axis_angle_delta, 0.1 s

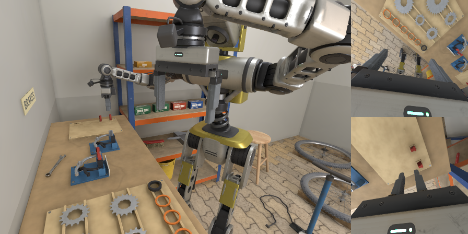R 182 -574 957, 1 0 -100, -66 -75 -1, 26. L 476 111 1167, 0 0 -100, 0 -100 0, 110. Base. Camera 785 310 1283, -77 -54 -34, -59 81 4

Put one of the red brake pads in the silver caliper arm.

right position: -2.2 -2.2 -1.7; rotation: -0.03 0.03 1.00 11.5
left position: 0.0 0.0 0.0
base: 0.0 0.0 0.0
